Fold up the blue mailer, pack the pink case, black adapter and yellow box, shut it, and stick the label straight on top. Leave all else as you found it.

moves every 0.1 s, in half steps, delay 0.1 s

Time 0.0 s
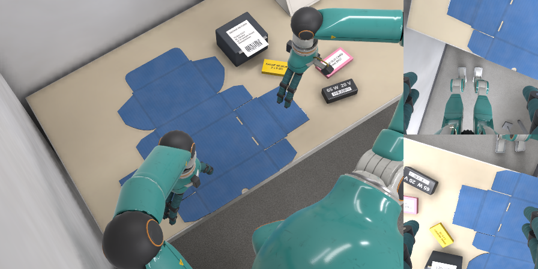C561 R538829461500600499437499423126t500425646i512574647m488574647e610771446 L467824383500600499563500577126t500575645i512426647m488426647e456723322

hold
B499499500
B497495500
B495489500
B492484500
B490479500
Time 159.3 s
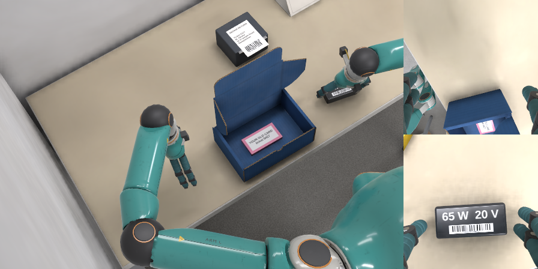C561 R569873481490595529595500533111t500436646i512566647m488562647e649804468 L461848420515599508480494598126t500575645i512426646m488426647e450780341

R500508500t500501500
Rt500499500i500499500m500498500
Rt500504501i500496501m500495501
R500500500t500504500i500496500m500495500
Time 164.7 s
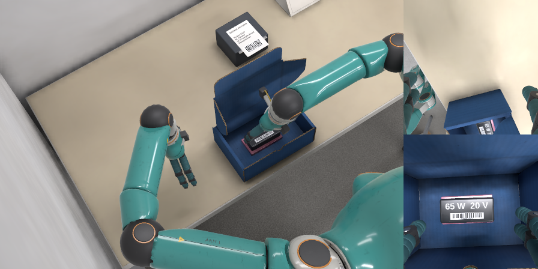C561 R516856443483595526585500553112t500434646i512564647m488563647e592802462 L461848420515599509480494598126t500575645i512426646m488426647e450780341

R573468555500482497500
R580476565500478497500
R583480567501478499500
R584480569501478499500
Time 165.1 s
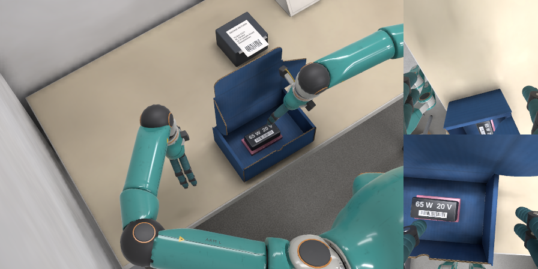C561 R532849455481595524576498565111t500435646i512564647m488563647e610797469 L461848420515599509480494598126t500575645i512426646m488426647e450780341

R584480569501478496500
R583480570501478496500
R575482572501478499500
R566488573501478499500
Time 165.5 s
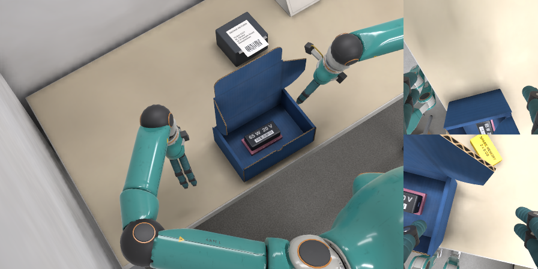C561 R550845470479595522564497576111t500435646i512564647m488563647e634793472 L461848420515599509480494598126t500575645i512426646m488426647e450780340

R547498577500478497500
R526508581500480497500
R502518585500480497500
R483528589500480497500
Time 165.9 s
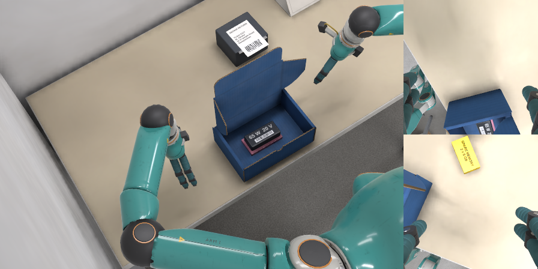C561 R558844485477596519553496585111t500435646i512564647m488563647e647791470 L461848420515599509480494598126t500575645i512426646m488426647e450780341

R468536587499482499500
R457540581500482500500
R440542561503482500500
R425540534504486499500
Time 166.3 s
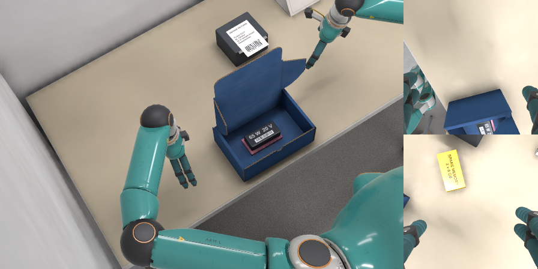C561 R551853505476596513539497592111t500435646i512564647m488563647e638796471 L461848420515599509480494598126t500575645i512426646m488426647e450780341

R412538505506488500500
R408536486507490502500
R431526484506492500500
R462516490
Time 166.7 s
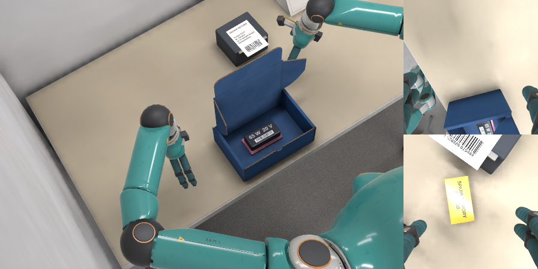C561 R532861506475596514531494595111t500435646i512564647m488563647e620801470 L461848420515599509480494598126t500575645i512426646m488426647e450780341

R486506497
R496500499501500501500
hold
R500500500
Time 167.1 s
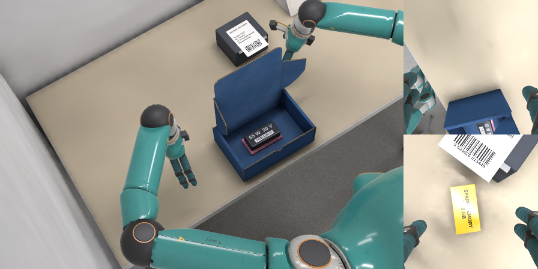C561 R529862505475596515529493595111t500435646i512564647m488563647e615802470 L461848420515599509480494598126t500575645i512426646m488426647e450780341

Rt500504500i500497500m500497500
Rt500512500i500489500m500489500
hold
Rt500508500i500490500m500489500
Rt500505500i500490500m500489500
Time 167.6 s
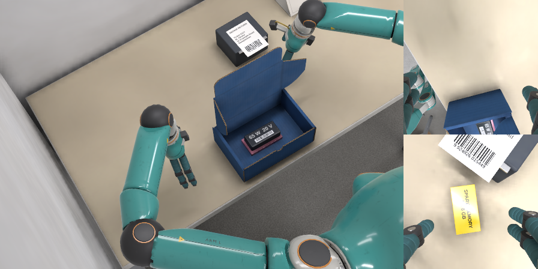C561 R529862505474596515529493595091t500446646i512554647m488554647e615802470 L461848420515599509480494598126t500575645i512426646m488426647e450780341

Rt500504500i500489500m500489500
Rt500506500i500489500m500489500
Rt500507500i500496500m500496500
Rt500508500i500495500m500495500
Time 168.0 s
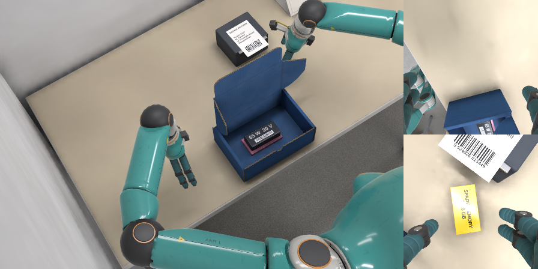C561 R529862505474596515529493595073t500451646i512542647m488541647e615802470 L461848420515599509480494598126t500575645i512426646m488426647e450780341

Rt500508500i500496500
Rt500498500i500497500
Rt500504500i500493499m500494499
Rt500502500i500499500m500499500
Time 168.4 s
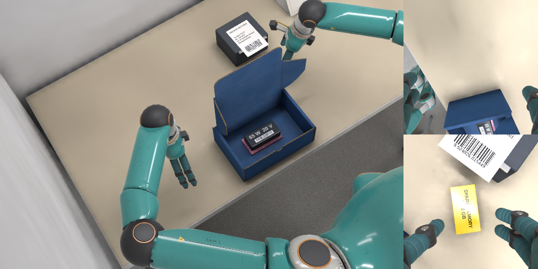C561 R529862505474596515529493595064t500457646i512538647m488538647e615802470 L461848420515599509480494598126t500575645i512426646m488426647e450780341

Rt500507499i500497499m500497499
Rt500502500i500502500m500502500
R500502500t500501500
R497510500
R484540498500494500500
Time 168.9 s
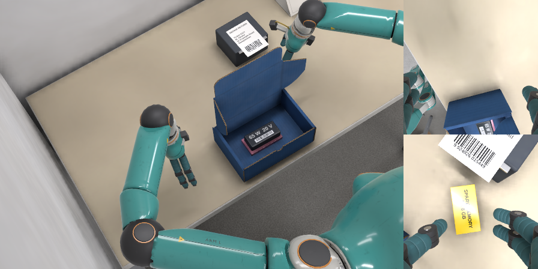C561 R529862505474595515529493595058t500461646i512536647m488536646e615802470 L461848420515599509480494598126t500575645i512426646m488426647e450780341

R476566498500490500500
R480568497500490500500
R490550498
R497526500
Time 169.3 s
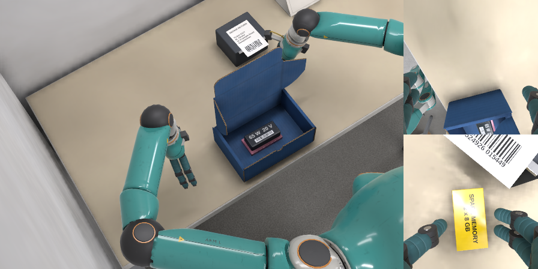C561 R526873504474596513524493597058t500461646i512537647m488537647e610808467 L461848420515599508480495598126t500575645i512426646m488426647e450780341

R500508500500500500500
R500502500
hold
Rt500504500i500496500m500496500
Rt500512500i500488500m500488500
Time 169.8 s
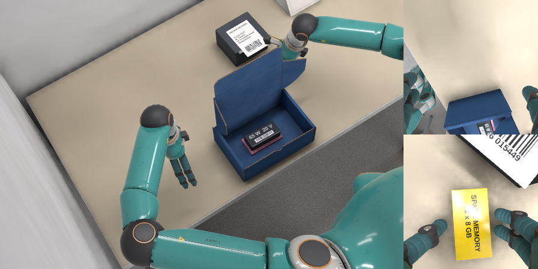C561 R525877504473596513523493597058t500462645i512537647m488537647e609810467 L461848420515599509480494598126t500575645i512426646m488426647e450780341

Rt500512500i500488500m500488500
Rt500508500i500493500m500493500
Rt500503499i500498499m500498499
Rt500508497i500496498m500495498
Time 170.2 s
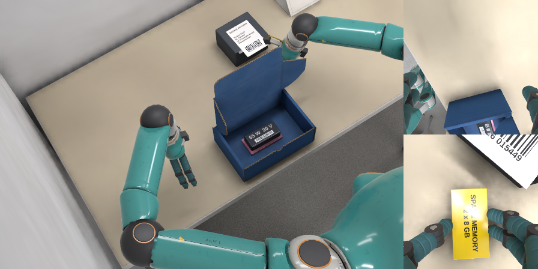C561 R525877504473596513523494597042t500469646i512528647m488529647e609810467 L461848420515599509480494598126t500575645i512426646m488426647e450780341

Rt500512497i500493498m500491498
hold
Rt500512497i500492499m500490498
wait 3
R500472500
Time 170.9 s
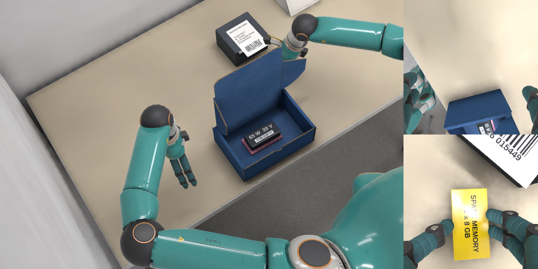C561 R525877504473595513523493597040t500471645i512527646m488528646e609810467 L461848420515599509480494598126t500575645i512426646m488426647e450780341

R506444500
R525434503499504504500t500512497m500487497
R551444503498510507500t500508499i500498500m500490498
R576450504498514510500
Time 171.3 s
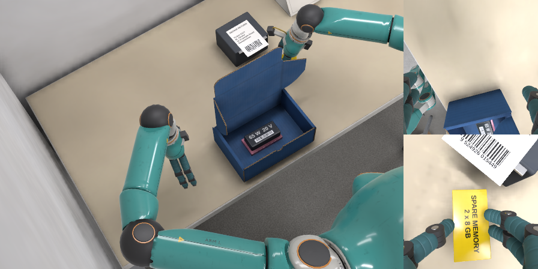C561 R529866505472595514526494596038t500471645i512524646m488529647e613805469 L461848420515599509480494598126t500575645i512426646m488426647e450780341

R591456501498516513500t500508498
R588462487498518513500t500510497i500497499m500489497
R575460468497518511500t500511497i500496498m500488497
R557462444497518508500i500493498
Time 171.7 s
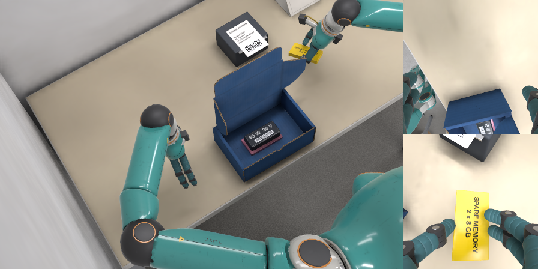C561 R547857503465592517538497592030t500476644i512523646m488524645e637801471 L461848420515599509480494598126t500575645i512426646m488426647e450780341

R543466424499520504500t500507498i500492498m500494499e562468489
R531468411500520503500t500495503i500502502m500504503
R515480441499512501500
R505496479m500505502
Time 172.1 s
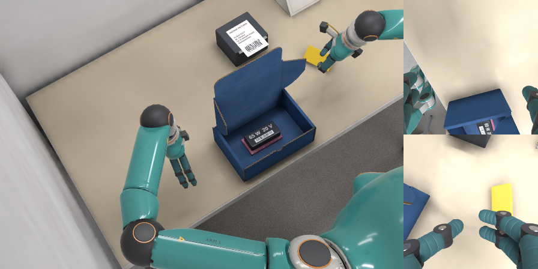C561 R555849490464591522550499587018t500482643i512518645m488518645e651794469 L461848420515599509480494598126t500575645i512426646m488426647e450780340

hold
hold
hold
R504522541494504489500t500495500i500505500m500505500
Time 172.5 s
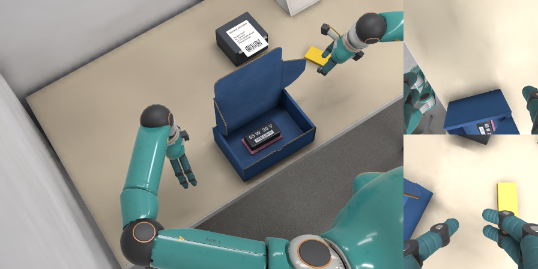C561 R556849487465591522552500586029t500476646i512523647m488523647e652794469 L461848420515599509480494598126t500575645i512426646m488426647e450780341

R507544582490506476500t500486500i500514500m500514500
R507554599488506470500t500479500i500521500m500521500
R506550595488506473500t500482500i500519500m500518500
R508536568492506480500
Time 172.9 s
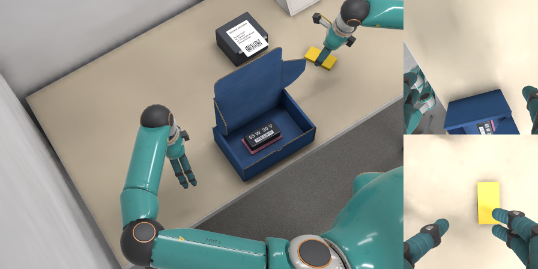C561 R558858503482597515554497584061t500460646i512538647m488538647e642797471 L461848420515599508480494598126t500575645i512426646m488426647e450780341

R505520540496504487500
R503508517
hold
Rm500501500
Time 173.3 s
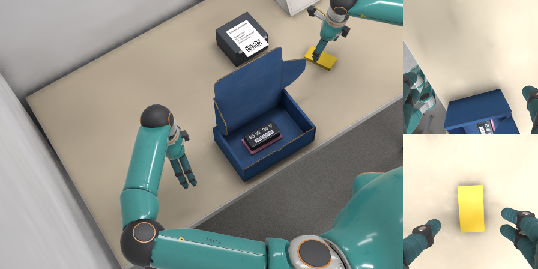C561 R559862511490599512556496583075t500453646i512546647m488545647e633799471 L461848420515599509480494598126t500575645i512426646m488426647e450780341

R500500500
R500506500t500504500i500496500m500496500
R497538503
R496570504i500496500m500495500
R497572503t500504500i500495500m500495500
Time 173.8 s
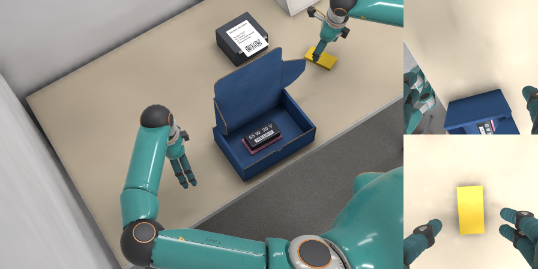C561 R558865511489599513556495583070t500456646i512544647m488543647e632800471 L461848420515599509480494598126t500575645i512426646m488426647e450780341

R499552504t500504500i500495500m500495500
R499526501t500504500i500495500
R500508500t500503499m500497499
Rt500502500m500499500
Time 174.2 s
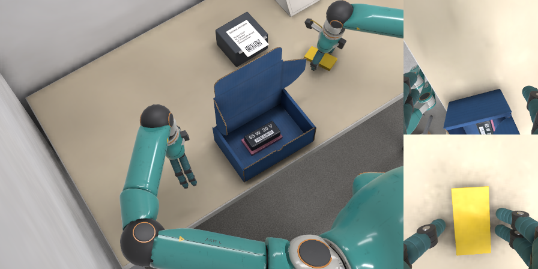C561 R558877512490599512556496583061t500460646i512539647m488538647e630806470 L461848420515599509480494598126t500575645i512426646m488426647e450780341

hold
Rt500504500i500496500m500496500
R500502500t500512500i500488500m500488500
R500506500t500512500i500488500m500488500
Rt500502500i500498500m500499500
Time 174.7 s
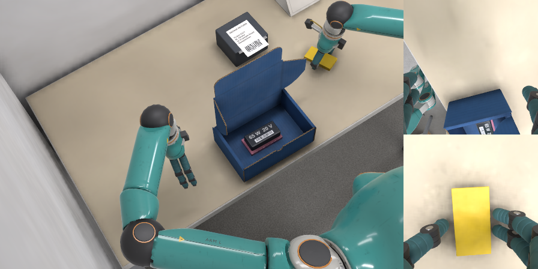C561 R558877512489599513556495583050t500466646i512533647m488533647e630806470 L461848420515599509480494598126t500575645i512426646m488426647e450780341

Rt500504499i500497499m500497499
Rt500509497i500494498m500494498
Rt500512497i500491498m500491498
hold
Rt500512497i500490498m500490498
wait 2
R501474499
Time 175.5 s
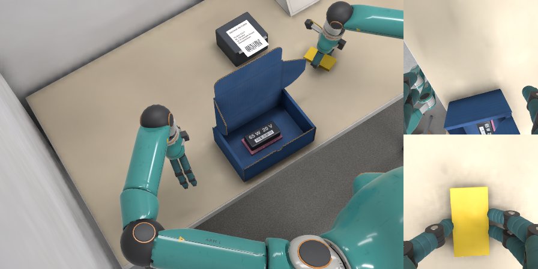C561 R558877512489599513556496583041t500470645i512528647m488528646e630806470 L461848420515599509480494598126t500575645i512426646m488426647e450780341

R502448493500502500500
R502438473500506503500
R506452446497510503500
R511466420496514504500
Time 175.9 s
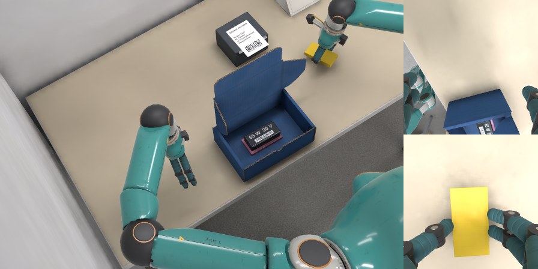C561 R558869509489599513558496582041t500471645i512528647m488528646e633802471 L461848420515599509480494598126t500575645i512426646m488426647e450780341

R511474403496516507500
R506476397496518507500
R494472400496518504500
R481468404496518501500
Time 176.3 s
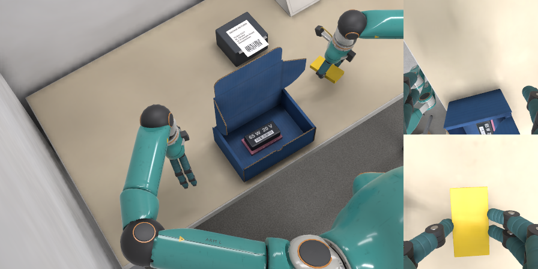C561 R560862490486598512567500574041t500471645i512528647m488528646e643799470 L461848420515599509480494598126t500575645i512426646m488426647e450780341

R469462405497518500500
R456462412499516501500
R446464416500516500500
R436472423500514500500
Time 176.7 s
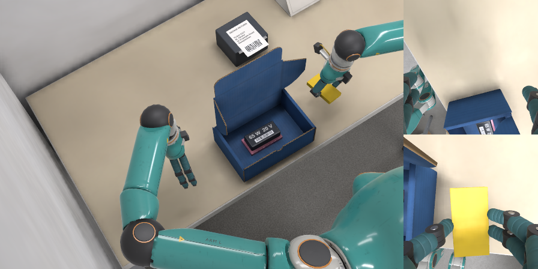C561 R554854469486598513576502565041t500471645i512528647m488528646e637797471 L461848420515599509480494598126t500575645i512426646m488426647e450780341

R427480428501512499500e404492496
R420494435503512500500
R413504442506510503500
R407514448507508504500
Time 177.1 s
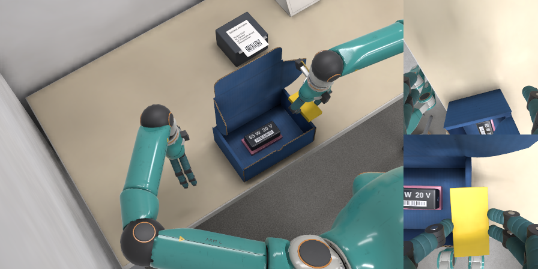C561 R539850454488598516582501557041t500471645i512528647m488528646e617796470 L461848420515599509480494598126t500575645i512426646m488426647e450780341

R406518452507506504500
R414526464507506504500 L500500500
R430536479506504503500
R456546498503502503500
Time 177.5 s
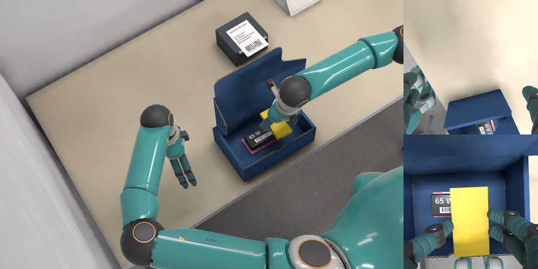C561 R519854444487597522585500552041t500471645i512528647m488528646e595799463 L461848420515599509480494598126t500575645i512426646m488426647e450780341

R477552511
R493542513
R497524506
R500510500
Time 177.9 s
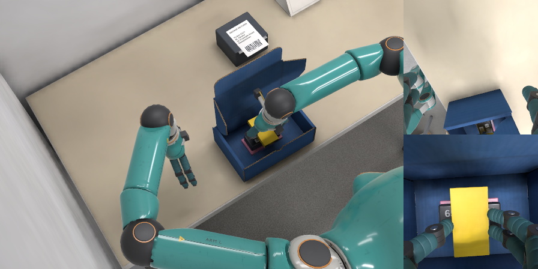C561 R513864444486596523586500552041t500471645i512528647m488528646e591804460 L461848420515599508480494598126t500575645i512426646m488426647e450780341

hold
hold
hold
R500504500t500506499i500495499m500495499 Lt500491500i500509500m500508500
R500510500t500499500i500499500m500499500 Lt500487500i500512500m500512500
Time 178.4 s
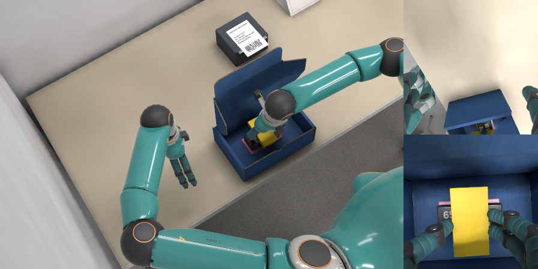C561 R513865444486596523586500552041t500471645i512528647m488528646e591805460 L461848420515599509480494598126t500575645i512426646m488426647e450780341

Rt500499500i500502500m500502500 Lt500488500i500511500m500511500
Rt500498500i500503500m500503500 L507500499500498500500t500492500i500511500m500510500
Rt500497500i500504500m500505500 L545502489501492496500t500494500i500511500m500511500
R501498499t500493500i500508500m500510501 L585502481503484492500t500495500i500511500m500511500
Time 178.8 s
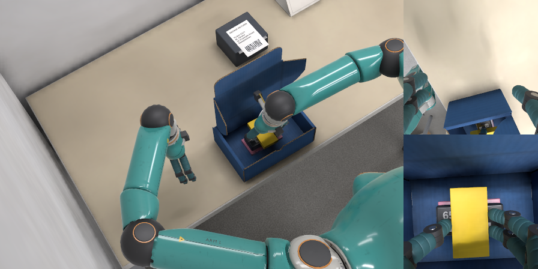C561 R513866444486596523586500552044t500468646i512530647m488529646e591805460 L461848420515599509480494598103t500560646i512440647m488440647e450780340

R506476492t500492500i500508500m500512501 L604502474503480489500t500494500i500511500m500511500
R511448486m500512501 L606502474504480487500t500493500i500511500m500511500
R521430490494504506500t500498500m500504500 L606502477504480487500t500493500i500511500m500511500
R530428502487508513500m500499500 L605502481502480487500t500492500i500511500m500511500
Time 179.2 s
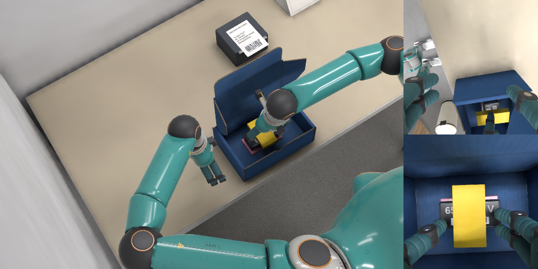C561 R513862443486596523586500552060t500461646i512537647m488538647e591802461 L479849416519597513468494595085t500554646i512452647m488452647e450779336

R542432523480514522500 L603502500499482487500t500492500i500512500m500512500
R552440539471518531500 L594504522499484487500t500491500i500512500m500512500e505506551
R556444546467520535500 L581508543497486489500t500491500i500512500m500513500
R556444549467520535500 L564514552494488491500t500489500i500511500m500512500
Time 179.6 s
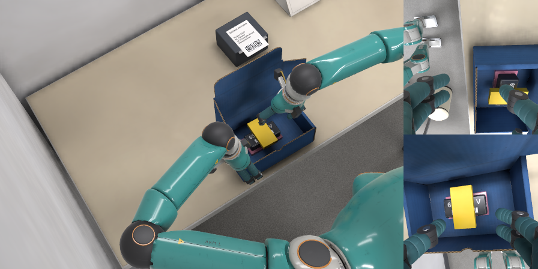C561 R522846446472595511588521542062t500460646i512539647m488540647e608799468 L504849415527595517454497589059t500544646i512468647m488467647e450780341

R556446549467520535500 L542524540t500488500i500506500m500506500
R556446549467520535500 L524532524499496496500t500488500i500505500m500504500
R556446546467520535500 L510538513500498497500t500494499i500502499m500502499
R553446546467520535500 L504540507t500493498i500507498m500507498
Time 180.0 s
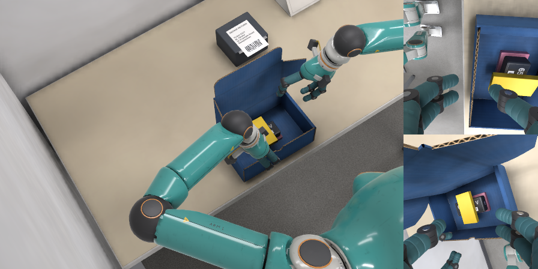C561 R534834457448585495583552519062t500460646i512539647m488539647e636802471 L514854423530594516448502586035t500530646i512477647m488477647e453785354

R545448546466518534500 L503542506t500496500i500501500m500501500
R533450546463518531500 L503538506t500495499i500503499m500503499
R509454547459516526500 L501524504t500488497i500508498m500507498
R482458545456512521500 L499510501t500499500i500498500m500498500
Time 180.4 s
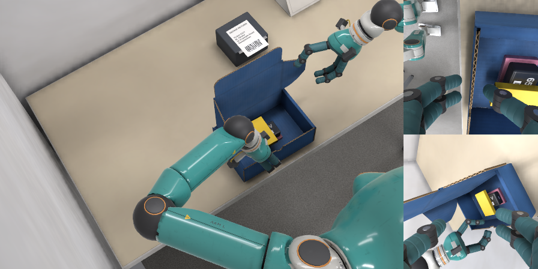C561 R543822466427567484569572491062t500460646i512539647m488539647e657805466 L516862425531594516448502586025t500524645i512481646m488481646e453790357

R456462543452510516500 Li500496501m500496501
R444466540450508512500
R461480526467504507500 Lt500502501
R486494508
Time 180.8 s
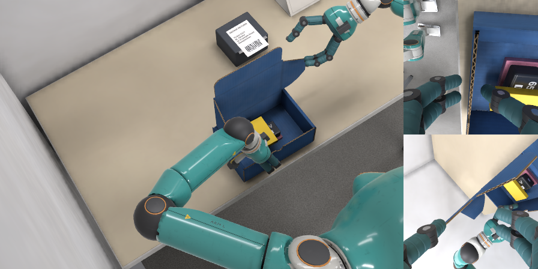C561 R535813475418549469557571459062t500460646i512539647m488539647e649810467 L515864425530594516448502586024t500522645i512480646m488480646e453790357

hold
hold
Rt500503500i500497500m500497500 Lt500496500i500503500m500504500
Rt500505499i500496499m500496499 Lt500495500i500504500
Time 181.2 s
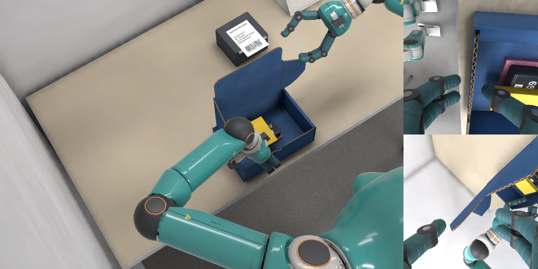C561 R534812476418546467557570456062t500460646i512539647m488539647e647810468 L515864425530594516448502586026t500522645i512480646m488479646e454790357

Rt500502500i500498500m500497500 Lt500495500m500504500
Rt500506499i500495499m500495499 Lt500495500i500504500m500504500
Rt500499500i500500501m500499500 Lt500495500i500504500m500504500
Ri500501500m500501500 Lt500495500i500504500m500504500
